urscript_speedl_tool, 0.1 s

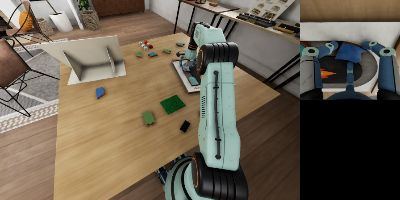R 277 485 657, 0 100 0, 33 0 94, 67, tips 0 -41 147, 35 21 147, -36 21 146. Base. Head -26 54. Camera 522, 0 81 58, 100 0 0

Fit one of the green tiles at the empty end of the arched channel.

speedl(in_tool([0.003, -0.006, -0.031, 0.00, 0.00, -0.04]), a=5)
rq_move(134)
set_thumb([0.000, 0.000, 0.000])
set_index([0.000, 0.000, 0.000])
set_middle([0.000, 0.000, 0.000])
set_base([0.000, 0.000, 0.00])
set_head([0.00, 0.00])
